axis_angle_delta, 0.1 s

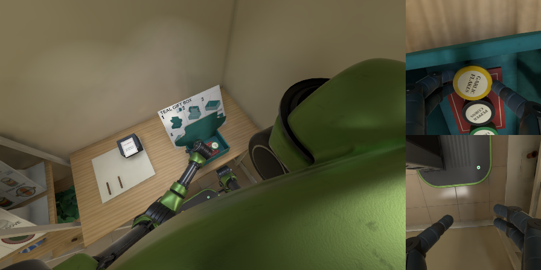R 110 -231 703, 0 0 -100, 100 0 0, 60, tips 0 -39 145, 12 38 146, -12 38 146. L 379 -186 850, 0 0 -100, 97 -26 0, 52, tips 0 34 145, 12 -34 146, -12 -34 146. Base. Camera 86 -34 1750, 40 -24 -89, -52 -86 0

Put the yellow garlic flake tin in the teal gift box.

right position: 0.0 0.0 0.0; rotation: -0.84 -0.54 -0.02 0.1; gripper: 6.0; thumb: 0.0 0.0 -0.1; index: 0.0 0.0 0.0; middle: 0.0 0.0 0.0
left position: 0.0 0.0 1.2; gripper: 5.6; thumb: 0.0 0.2 0.0; index: 0.0 -0.4 0.0; middle: 0.0 -0.4 0.0
base: 0.0 0.0 0.0
